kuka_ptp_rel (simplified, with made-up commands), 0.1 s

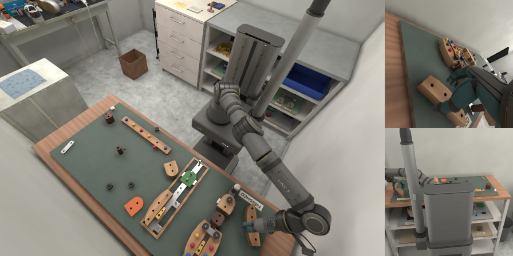R joints -38 72 57 39 -84 106 123, 448 380 59, 0 0 -100, 56 -83 0, 56, tips 13 5 105, 18 73 105, 4 74 105. Torso joints 523. Base. Camera 664 204 773, -49 -29 -82, -59 80 7

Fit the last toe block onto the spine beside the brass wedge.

PTP_REL {A1 -0.22, A2 0.47, A3 -0.23, A4 -0.41, A5 -0.04, A6 -0.32, A7 0.00}
GRIP(48.4)
SET_thumb({thumb_x 0.0, thumb_y 1.0, thumb_z 0.0})
SET_index({index_x 0.0, index_y -2.1, index_z 0.0})
SET_middle({middle_x 0.0, middle_y -2.2, middle_z 0.0})
